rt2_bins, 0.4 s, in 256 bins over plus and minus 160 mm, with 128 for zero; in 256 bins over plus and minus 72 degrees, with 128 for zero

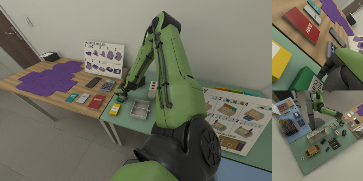R 487 -331 24, 7 -24 -97, 95 30 0, 31, tips 15 14 124, 15 76 125, 6 44 68, -10 40 60. Base. Head -49 46. Camera 103 -61 558, 46 -52 -72, -75 -66 0

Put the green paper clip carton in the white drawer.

0 129 128 144 128 128 128 213 128 128 128 128 128 128 128 128 125 128 129 127 128 128 128 128 128
